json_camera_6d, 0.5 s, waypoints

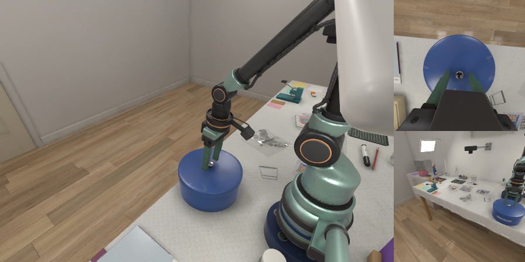R 42 93 610, -10 79 61, 62 -43 66, 46. Camera 526, 0 -83 -55
{"arm": {"position": [0.042, 0.093, 0.610], "rotation": [-0.782, -0.439, 0.442, 0.615, -0.434, 0.658], "gripper": 0.046}}

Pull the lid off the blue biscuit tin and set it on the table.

{"arm": {"position": [0.042, 0.099, 0.614], "rotation": [-0.782, -0.441, 0.441, 0.615, -0.433, 0.658], "gripper": 0.006}}
